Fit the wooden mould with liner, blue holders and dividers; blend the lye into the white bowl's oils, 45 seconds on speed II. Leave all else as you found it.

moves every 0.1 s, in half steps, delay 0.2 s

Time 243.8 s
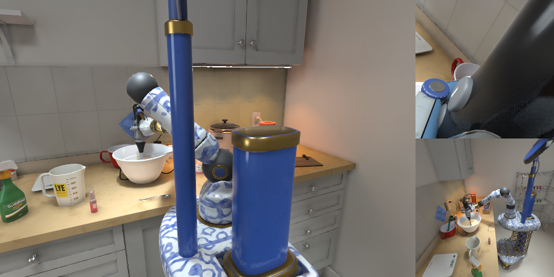C515 R405555530418514555556500583004t500497642i512512642m494507637e448504426

R497498495
R497498495
R499496496
R499496494
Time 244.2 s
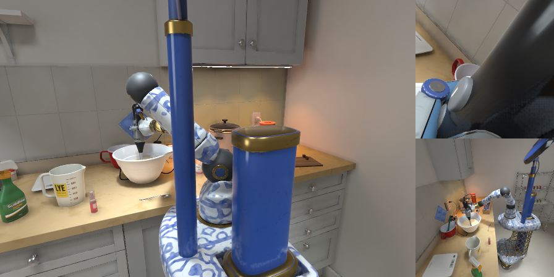C515 R404555530418514555556500583004t500497642i512512642m494507637e448503426

R499498494
R499498494
R499496494
R500496492
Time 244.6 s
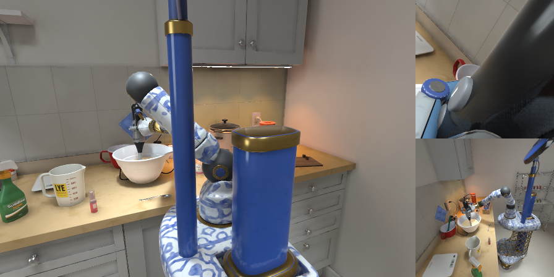C515 R404555529418514555556500583004t500497642i512512642m494507637e448503425

R502498492
R502498492
R504496493498500498500
R504496491
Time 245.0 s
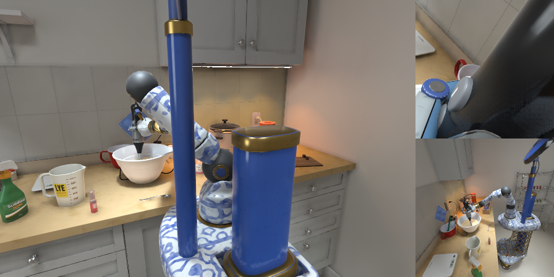C515 R404555527418513555556500583004t500497642i512512642m494507637e449502424

R506498491
R508498494
R508498494
R510498494
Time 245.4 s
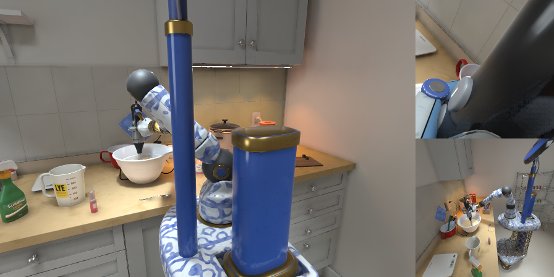C515 R405555526418514555556500583004t500497642i512512642m494507637e450501423

R511498496e498502498
R511496498e496504499
R510496500e502498502
R510498502e505496505
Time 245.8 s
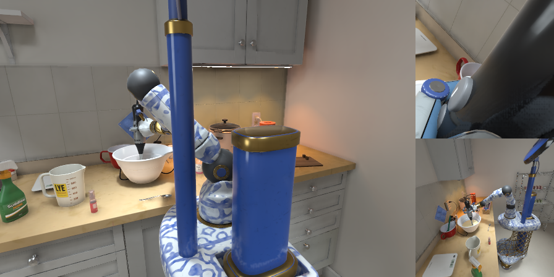C515 R407555525418514555556500583004t500497642i512512642m494507637e449502422

R509498504e505498507
R509498506e505498507
R509496506e505498507
R506496508e505500507
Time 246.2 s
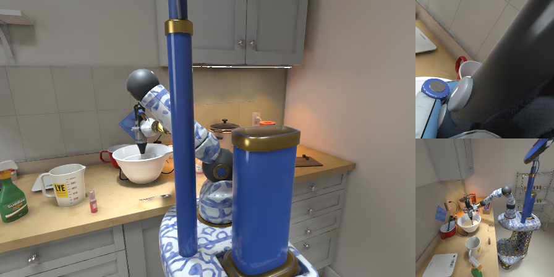C515 R408555525418514555556500583004t500497642i512512642m494507637e450501424

R504498509e502500509
R502498509e500502508
R502498509e501500506
R501498506e503502507
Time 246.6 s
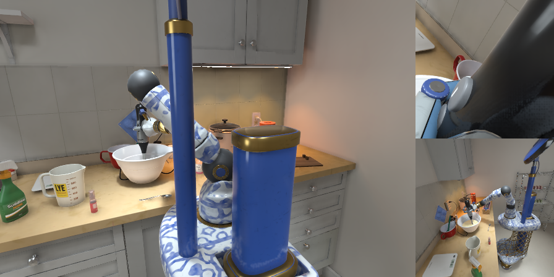C515 R409555527418514555556500583004t500497642i512512642m494507637e449502426

R499496506e501502504
R498496508e501500504
R496496507e501500504
R497498505e500500502
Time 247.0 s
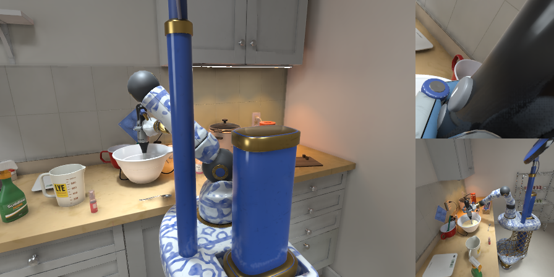C515 R409555529418514555556500583004t500497642i512512642m494507637e449503427

R496498501
R496498501
R496498501
R496496501
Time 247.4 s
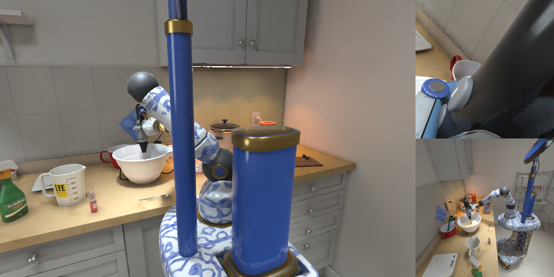C515 R408555530418514555556500583004t500497642i512512642m494507637e448503427

R494496501
hold
R496498499
hold
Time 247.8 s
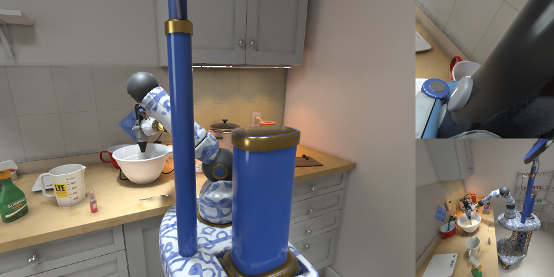C515 R407555531418514555556500583004t500497642i512512642m494507637e448503427

R497496497
hold
R498498500
R498498500
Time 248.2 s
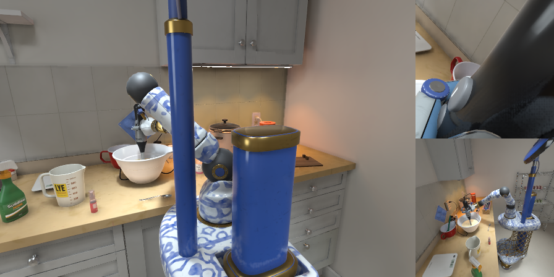C515 R406555531418514555556500583004t500497642i512512642m494507637e448503427

R498498498
hold
R500496498
hold
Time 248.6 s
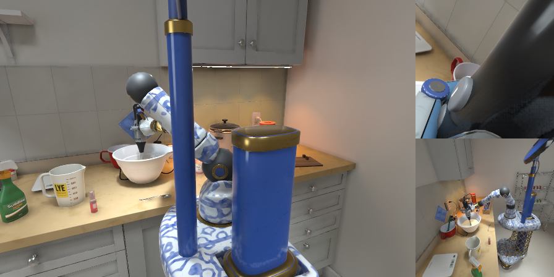C515 R405555530418514555556500583004t500497642i512512642m494507637e448503427

hold
hold
hold
hold
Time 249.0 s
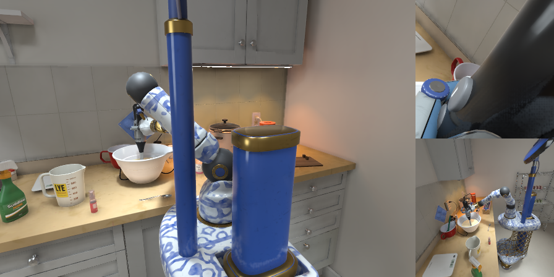C515 R405555530418514555556500583004t500497642i512512642m494507637e448503427

hold
hold
R500498498
R498498498
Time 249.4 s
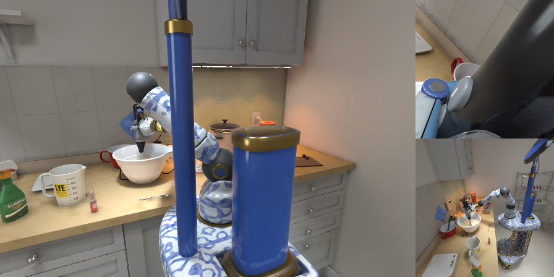C515 R405555530418514555556500583004t500497642i512512642m494507637e448503427

R497498497
hold
R499496496
R499496496
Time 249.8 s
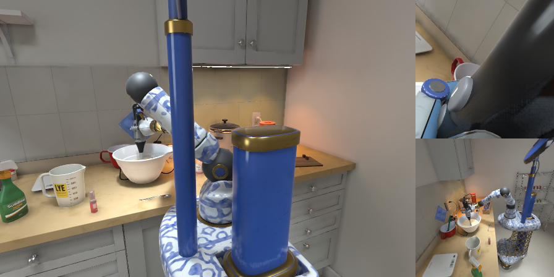C515 R405555530418514555556500583004t500497642i512512642m494507637e448503426

R497498495
R497498495
R499498494
R500496492
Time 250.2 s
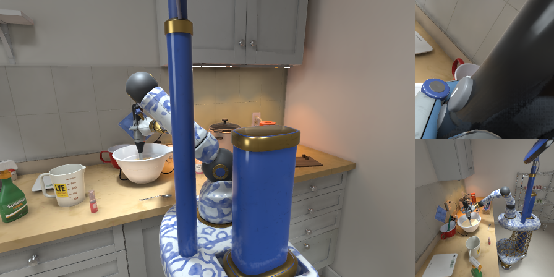C515 R404555529418514555556500583004t500497642i512512642m494507637e448503426

R499496494
R499496494
R502498492
R502496492
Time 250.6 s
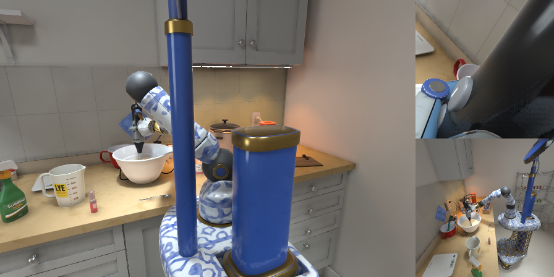C515 R404555528418514555556500583004t500497642i512512642m494507637e448503425

R502496492
R504498493
R506498491
R506498491
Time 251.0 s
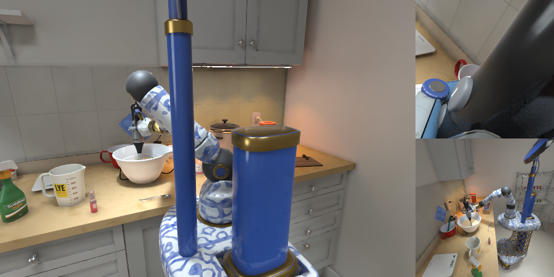C515 R404555527418514555556500583004t500497642i512512642m494507637e449502424

R508496494
R509496496
R509498496
R509498496
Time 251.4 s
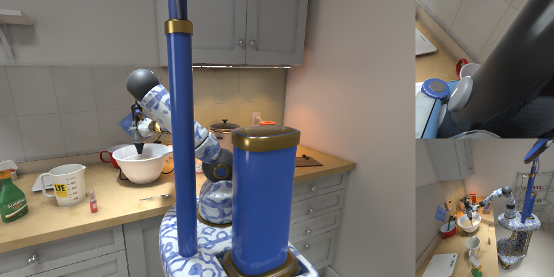C515 R405555525418514555556500583004t500497642i512512642m494507637e450501423

R511498498e498504500
R510496500e500504500
R510496502e503500503
R509496504e505498505
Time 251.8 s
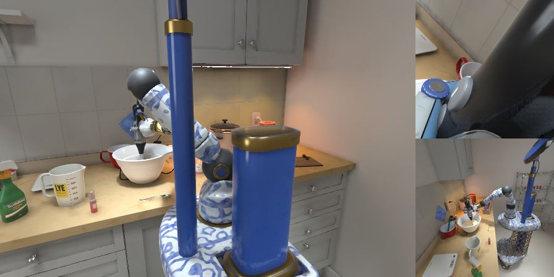C515 R407555525418514555556500583004t500497642i512512642m494507637e450501423

R509498506e505498507
R507498506e502500509
R507498506e502500509
R505498507e502500509
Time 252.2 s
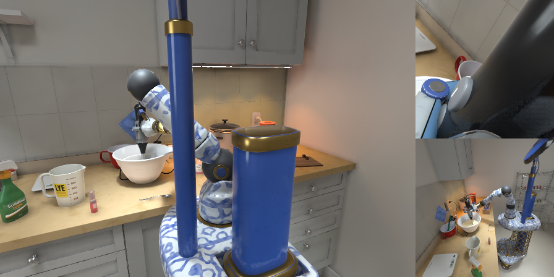C515 R409555526418514555556500583004t500497642i512512642m494507637e450501424

R504498509e502502509
R502498509e500504508
R500496508e501502506
R499496506e503500505
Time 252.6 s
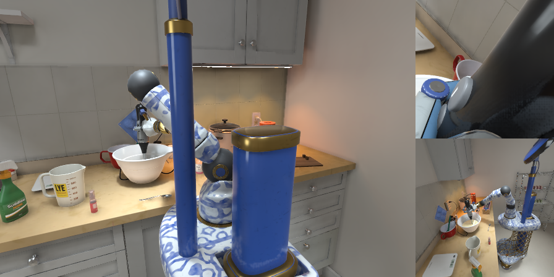C515 R410555528418514555556500583004t500497642i512512642m494507637e449502426

R499496506e501500504
R497496505e501500504
R497498505e501500504
R497498503e502502502
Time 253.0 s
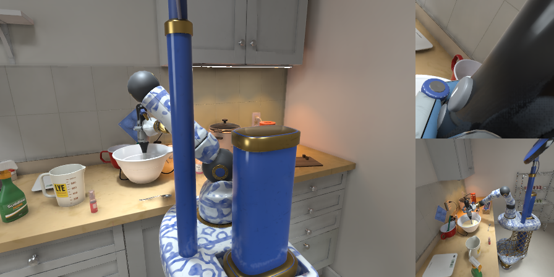C515 R409555529418514555556500583004t500497642i512512642m494507637e449503427

R495498503e500502500
R494498501
R496498501
R496496499
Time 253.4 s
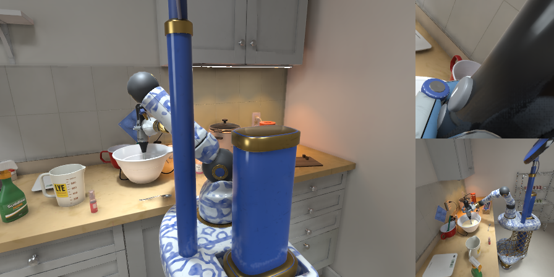C515 R408555531418514555556500583004t500497642i512512642m494507637e448503427

R496496499
R496496499
R496498499
R496498499
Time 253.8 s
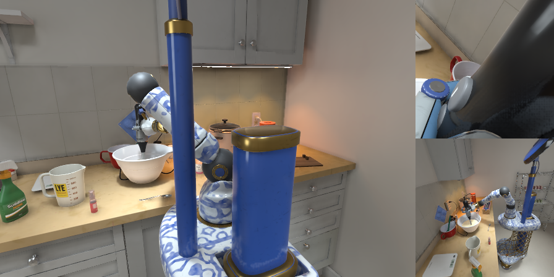C515 R407555531418514555556500583004t500496642i512512642m494507637e448503427

hold
R498496498
R498496498
R498498498
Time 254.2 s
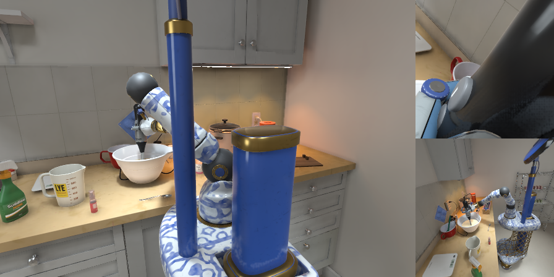C515 R406555531418514555556500583004t500497642i512512642m494507637e448504427

R498498500
hold
hold
hold
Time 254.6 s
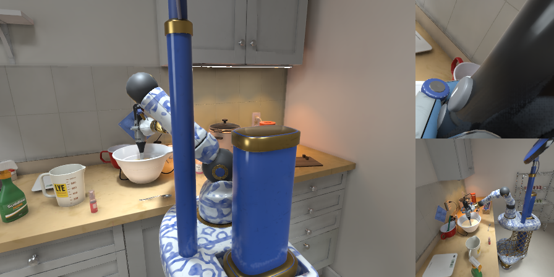C515 R405555531418514555556500583004t500496642i512512642m494507637e448504427

hold
hold
hold
R501496496
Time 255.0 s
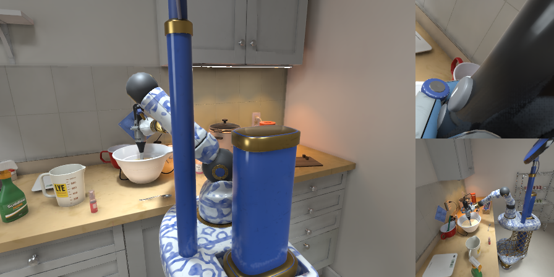C515 R405555531418514555556500583004t500496642i512512642m494507637e448504427

R499496496
R499496496
R498498498
R498498498
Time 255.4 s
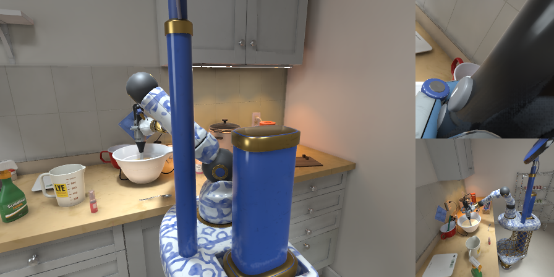C515 R405555530418514555556500583004t500496642i512512642m494507637e448503426

R497498495
hold
R499496496
R499496496
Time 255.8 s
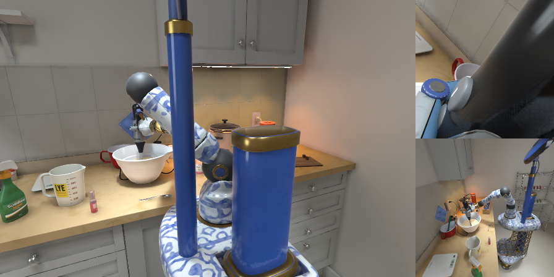C515 R404555530418514555556500583004t500496642i512512642m494507637e448503426

R499496494
R499498494
R499498494
R499498494
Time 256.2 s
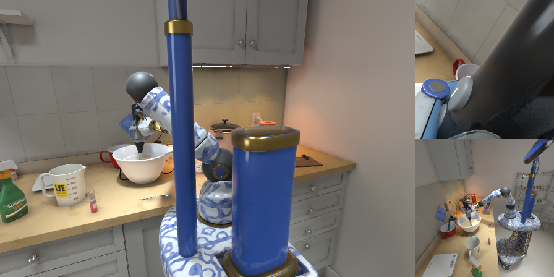C515 R404555529418514555556500583004t500496642i512512642m494507637e448503425

R499496494
R502496492
R502496492
R502498492
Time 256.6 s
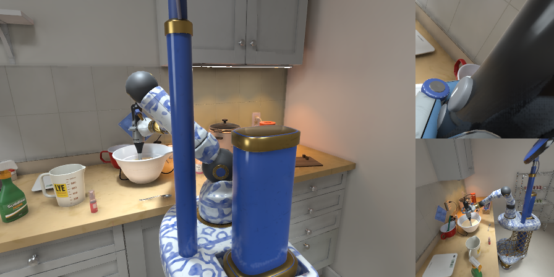C515 R404555527418514555556500583004t500496642i512512642m494507637e449502424

R504498493
R506498493
R508498494
R508498494
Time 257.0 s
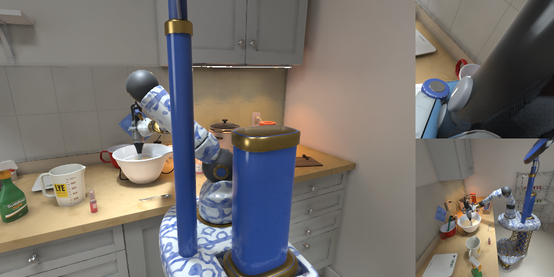C515 R404555526418514555556500583004t500496642i512512642m494507637e449502423

R508496494
R509496496
R509498498
R511498498
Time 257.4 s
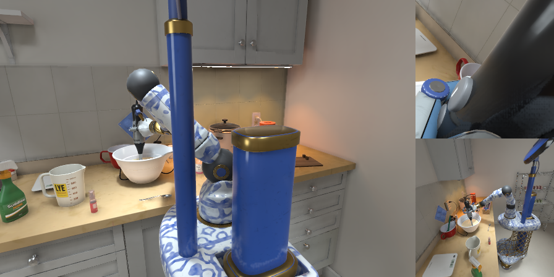C515 R406555525418514555556500583004t500496642i512512642m494507637e450501423

R510496500e500502500
R510496502e497506503
R509498504e501500506
R509498504e503498507
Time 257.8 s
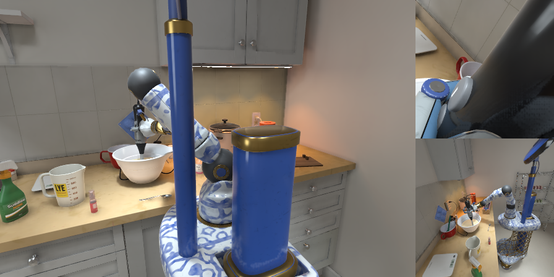C515 R408555525418514555556500583004t500496642i512512642m494507637e450501423

R509498506e503500507
R506498508e505500507
R505498507e505500507
R503496507e501500506
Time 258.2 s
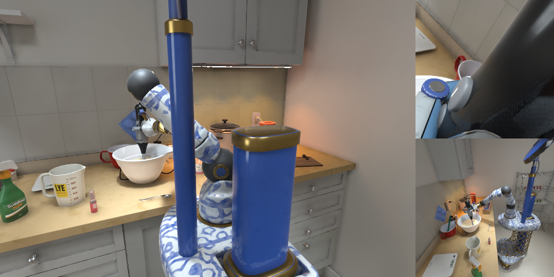C515 R409555526418514555556500583004t500496642i512512642m494507637e450501425

R501496506e502502509
R500498508e501502506
R500498508e501502506
R499496506e501502506
